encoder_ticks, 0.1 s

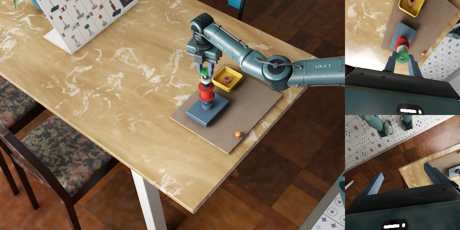R joints 95 7 -77 113 100 -101 108, 286 40 364, 0 0 -100, 0 100 0, 110. L joints 73 46 -62 47 71 -93 111, 568 477 227, 0 0 -100, -92 -40 0, 30. Torso joints 466. Camera -449 1240 1573, 54 -32 -78, -60 -79 -9
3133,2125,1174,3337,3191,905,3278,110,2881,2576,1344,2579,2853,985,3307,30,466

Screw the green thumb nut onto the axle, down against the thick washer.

3132,2126,1174,3338,3191,905,3278,110,2871,2575,1346,2577,2852,996,3306,0,466
